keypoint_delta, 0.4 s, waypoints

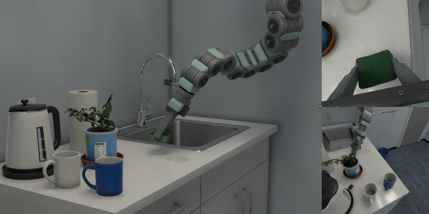R 0 366 1665, -49 86 15, 30 0 95, 75. Base. Camera 1360, 0 16 99, 100 0 0

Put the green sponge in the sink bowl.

R507497592498501525521501507 B500500500
